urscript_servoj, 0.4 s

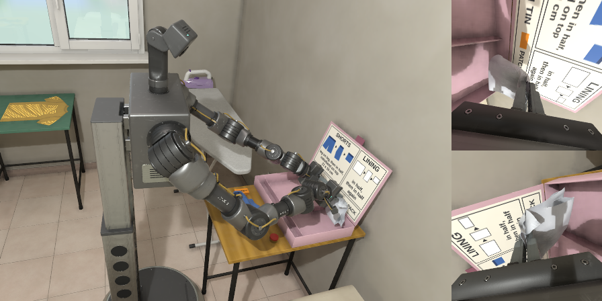R joints 40 5 -26 64 -13 -37 -59, 794 -103 185, 83 28 -48, -49 -4 -87, 4. L joints 54 2 -66 58 0 -41 -22, 778 -25 189, 85 -23 -48, 50 3 87, 6. Torso joints 854. Base. Camera 4 -1035 1049, 23 82 -53, 97 -22 9
servoj([0.7004, 0.0825, -0.4457, 1.1257, -0.2295, -0.6458, -1.0228]) # right
rq_move(245) # right
servoj([0.9432, 0.0280, -1.1578, 1.0064, -0.0079, -0.7228, -0.3891]) # left
rq_move(240) # left
set_torso([0.854])
set_base([0.000, 0.000, 0.0000])

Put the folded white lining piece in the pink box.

servoj([0.7535, 0.0463, -0.4679, 0.9348, -0.1791, -0.5373, -1.0482]) # right
rq_move(240) # right
servoj([0.9651, -0.0348, -1.1589, 0.7895, -0.0210, -0.5588, -0.3983]) # left
rq_move(238) # left
set_base([0.000, 0.000, 0.0002])
